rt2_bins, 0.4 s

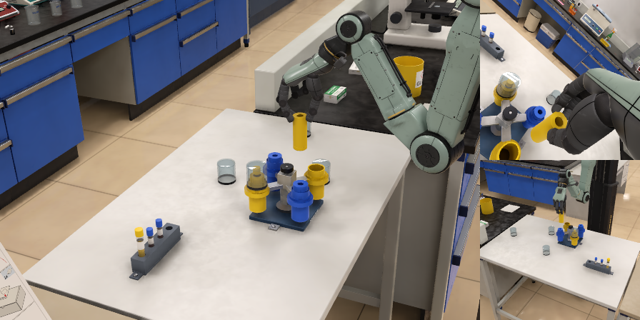R 472 127 1074, 0 0 -100, 87 50 0, 26, tips 20 33 148, 31 78 150, 7 79 150, -13 51 67. Base. Camera -604 1249 1755, 68 -58 -46, -66 -75 -3

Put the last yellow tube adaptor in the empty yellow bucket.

0 128 128 128 128 128 128 229 128 128 128 128 128 128 128 128 128 128 128 128 81 128 128
